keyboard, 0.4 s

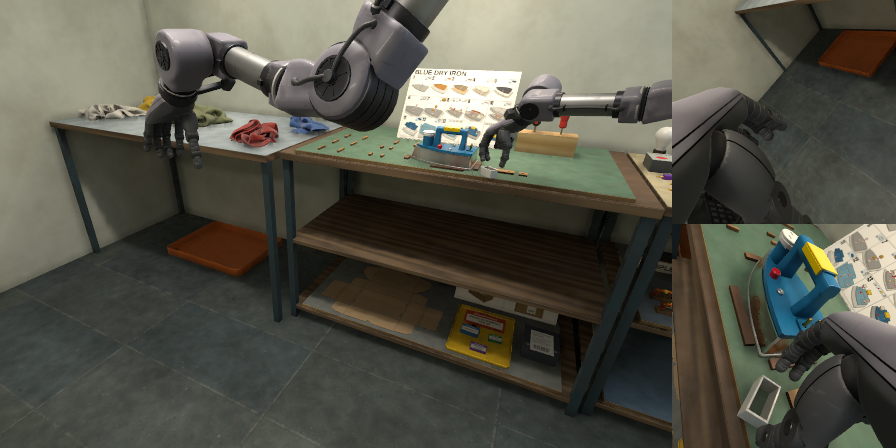R 464 299 1068, 0 100 -1, -33 1 94, 54, tips 15 12 124, 24 81 126, 5 81 125, -11 40 66, -27 38 60. L -310 210 756, 0 100 0, 68 0 -74, 96, tips 15 12 123, 26 -105 124, 5 -106 125, -16 -106 122, -40 -102 103. Base. Camera 1141, 0 43 90, 100 -1 0

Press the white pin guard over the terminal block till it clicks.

R> a6 f21 x1
